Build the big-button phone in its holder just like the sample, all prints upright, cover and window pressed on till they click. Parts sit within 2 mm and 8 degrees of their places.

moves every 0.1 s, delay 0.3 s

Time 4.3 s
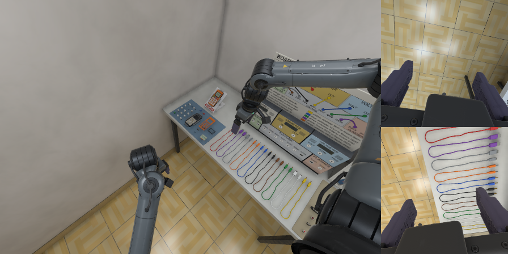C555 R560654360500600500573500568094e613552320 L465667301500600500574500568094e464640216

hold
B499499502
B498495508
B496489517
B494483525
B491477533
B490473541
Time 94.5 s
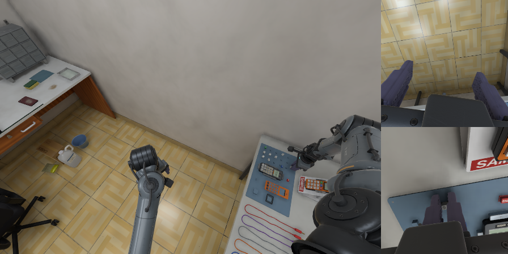C554 R658729336500600500453500412013e624595309 L467666299500600500574500567094e466639215

R499487500
R493490500500500499500
R484494498501500498500
R472496496502500496500
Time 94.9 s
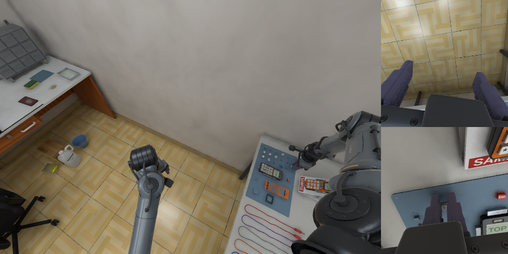C554 R658726336501600500453500412013e625591309 L467666299500600500574500567094e466639215

R462497495502500495500
R457498494502499496500
R457499494502499496500
R457499494502500495500
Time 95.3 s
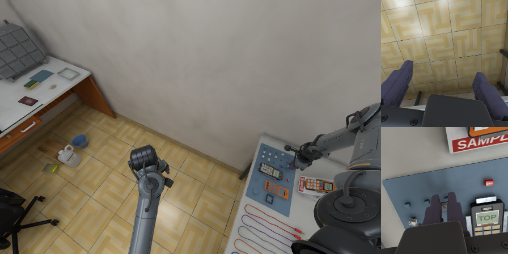C554 R649723334505600502453505412013e627584310 L467666299500600500574500567094e466639215

R457500494502500495500
R459501494502500496500
R462502495502500496500
R473503496502499496500
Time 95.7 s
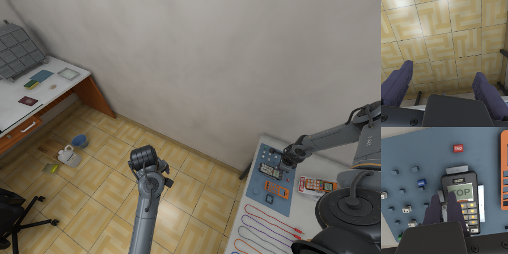C554 R630722332512599506454511412013e628580310 L467666299500600500574500567094e466639215

R484504498502499497500
R494503499
hold
hold
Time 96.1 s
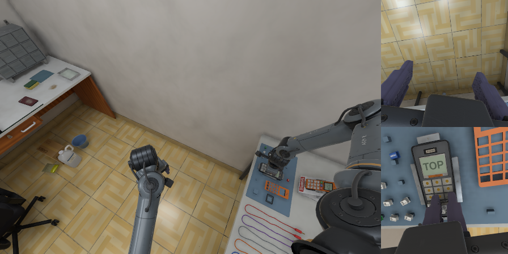C554 R615723330518598509456516412013e625583312 L467666299500600500574500567094e466639215

hold
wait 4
R501504499
R501507499
R500506500
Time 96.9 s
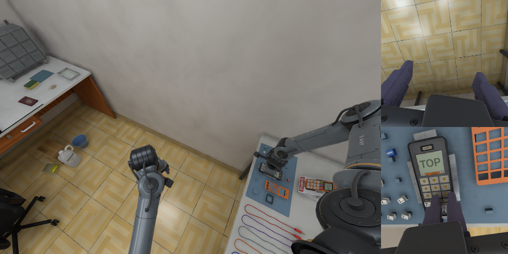C554 R614724330519598510456517412013e624584313 L467666299500600500574500567094e466639215

R499504500
hold
R498501499
hold
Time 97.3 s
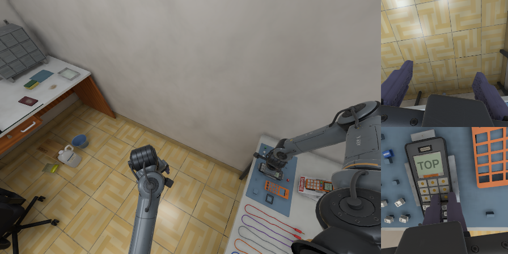C554 R615726330519598510456517412013e623586313 L467666299500600500574500567094e466639215

R498500499
hold
hold
hold
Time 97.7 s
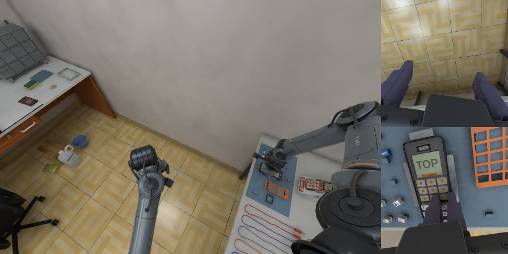C554 R614726329519598510456517412013e623586313 L467666300500600500574500567094e466639215

R500500499500500500510
R500500499500500500508
hold
hold
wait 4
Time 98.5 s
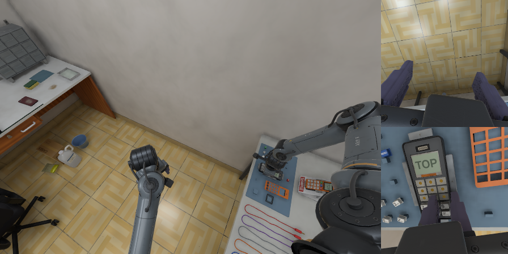C554 R614726329519598510456517412021e623586313 L467666299500600500574500567094e466639215

hold
R500496500
R501492501
R503492506499500502500
R507495512498501504500
R514496522498501505500
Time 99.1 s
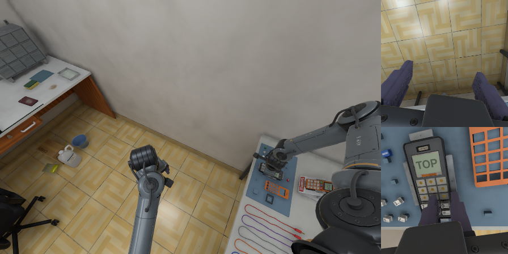C554 R614725329519598510456517412021e623586313 L467666299500600500574500567094e466639215

R519497531497501505500
R521498534497501505500
R520499534497501506500
R520501532497501506500
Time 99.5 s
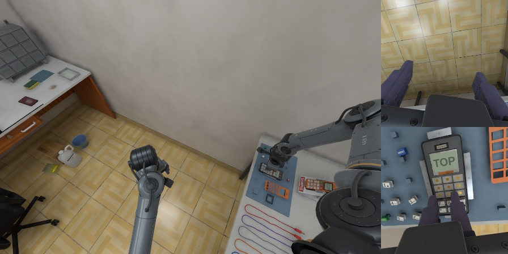C554 R619723336513599507454512412021e625583312 L467666299500600500574500567094e466639215

R519502530498501505500
R513503521498501504500e488511506
R508503512498501504500
R503502507
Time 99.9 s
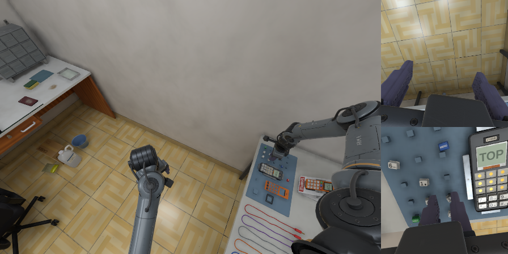C554 R628723351505600502452504412021e623586313 L467666300500600500574500567094e466639215

hold
R500500499
hold
R500500500
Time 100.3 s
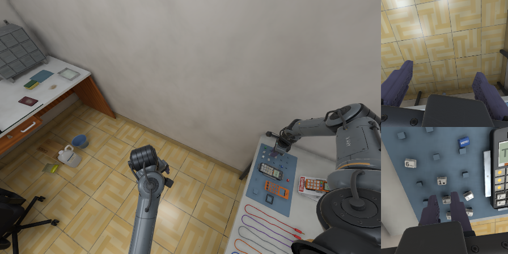C554 R631724356500600500451500413021e619590315 L467666299500600500574500567094e466639215

R500504500
R500508499500501500500
R499508498
R499506499
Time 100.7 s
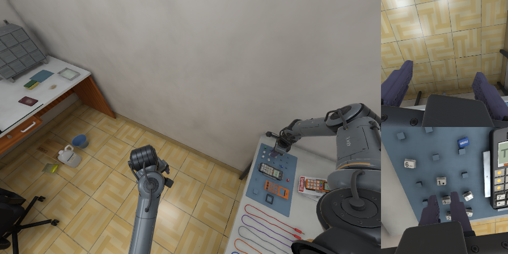C554 R631724356500600500451500413021e619590315 L467666299500600500574500567094e466639215

R501503501
R500502501
hold
hold
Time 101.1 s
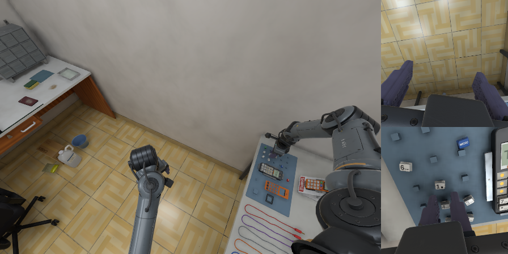C554 R631727356500600500450500413021e617593315 L467666299500600500574500567094e466639215

R500500500500500500489
hold
hold
hold
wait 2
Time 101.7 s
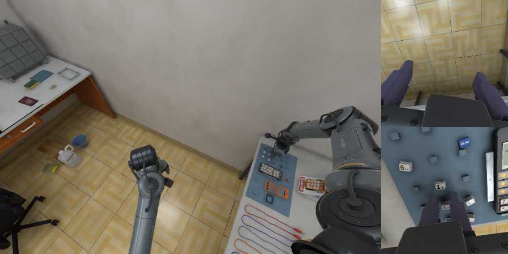C554 R631728356500600500450500413021e617594316 L467666299500600500574500567094e466639215

hold
R500498500500500500497
R500495500500500500497
R500493500500500500497
R500492499500500499497
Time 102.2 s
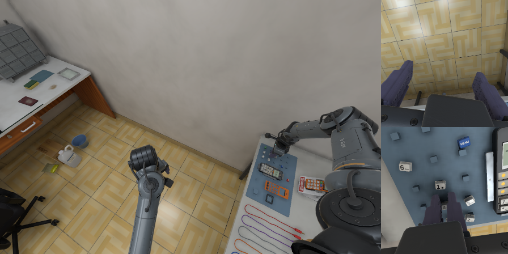C554 R631728356500600500450500413013e617594316 L467666299500600500574500567094e466639215

R498492494501499498505
R495494488502499496500
R490496478503499494500
R485497469503498493500
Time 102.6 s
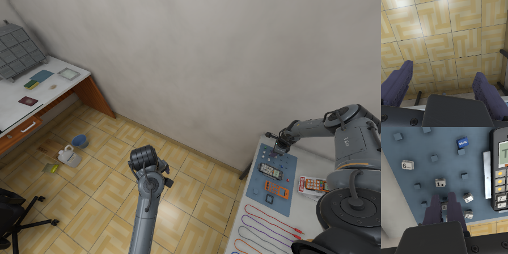C554 R631725356501600500450500413013e618591315 L467666299500600500574500567094e466639215

R483499466503498493500
R484501469504499493500
R490503478503499494500
R495505487502499495500
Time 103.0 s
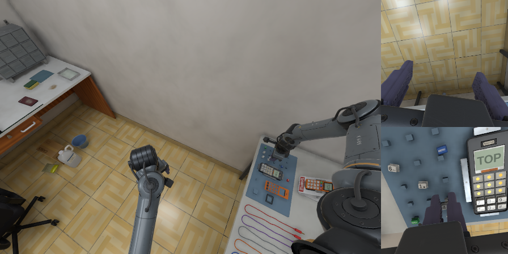C554 R627723346509599504452508412012e623584313 L467666299500600500574500567094e466639215

R498503494501499497500
R499501498
hold
hold
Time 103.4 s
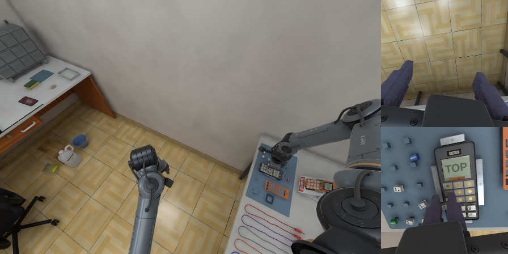C554 R622724336518598509455517412012e624584313 L467666299500600500574500567094e466639215

R500503500
R500506500
R500506500
R499504500
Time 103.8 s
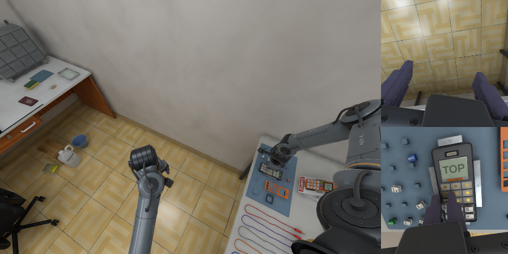C554 R621724336519598510456517412012e624584313 L467666299500600500574500567094e466639215

hold
R498501500
hold
R499500499
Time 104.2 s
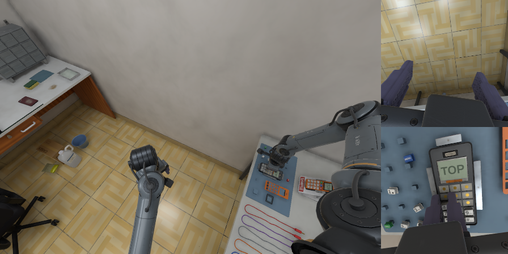C554 R621726336519598510456517412012e623586313 L467666299500600500574500567094e466639215

hold
R499500500
hold
hold
hold
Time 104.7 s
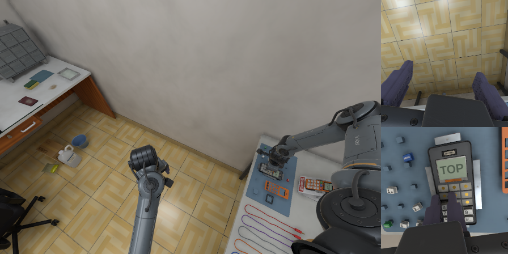C554 R621727336519598510456517412012e622586313 L467666299500600500574500567094e466639215

hold
R498500500
hold
hold
R498500500500500501510
R498500500500500501508
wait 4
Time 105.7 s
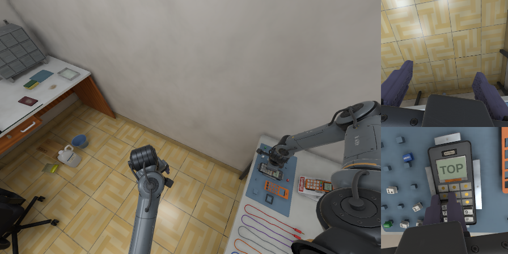C554 R621727336519598510456517412012e622586314 L467666299500600500574500567094e466639215

R501497500
R500493500
R500492503500502501500
R501494510499505503500
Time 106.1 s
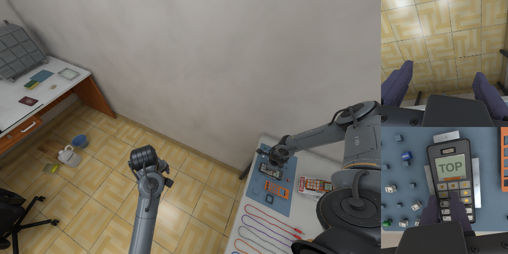C554 R620727336519598510456517412020e622586314 L467666299500600500574500567094e466639215

R502495521498508506500
R503496534497510507500
R503498540497511507500
R503500540497511508500
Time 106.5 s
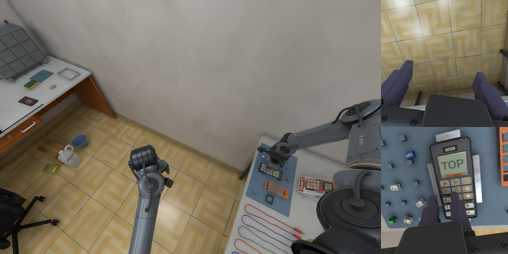C554 R620724338517598508452516414020e624584313 L467666299500600500574500567094e466639215

R502502533497510507500
R502503521498508506500
R500503511499505504500
hold
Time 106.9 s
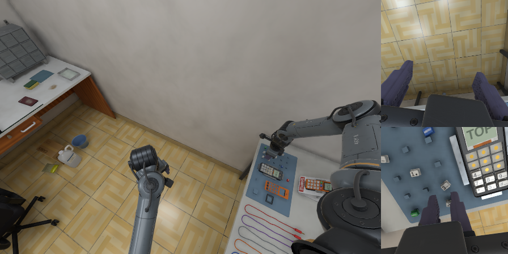C554 R622723354506600502437505422020e620587315 L467666299500600500574500567094e466639215

hold
hold
hold
hold
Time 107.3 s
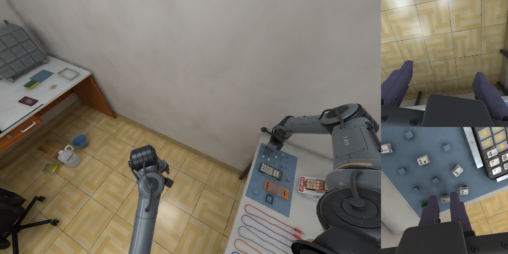C554 R622724360500600499431500427020e616592317 L467666299500600500574500567094e466639215

hold
R501500500
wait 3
R500504500
R501508499500501500500
R500509499
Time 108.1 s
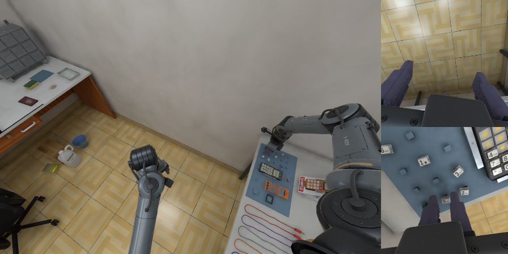C554 R623724360500600500431500427020e617591316 L467666299500600500574500567094e466639215

R499506500
R500504500
hold
hold
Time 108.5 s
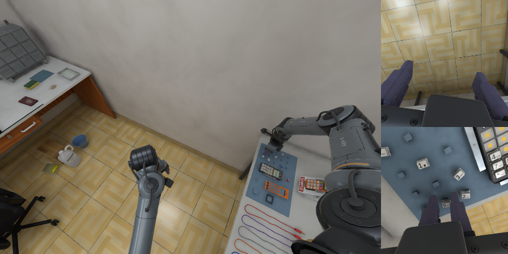C554 R623726360500600500431500428020e615594317 L467666299500600500574500567094e466639215

R499500500500500500489
hold
hold
hold
hold
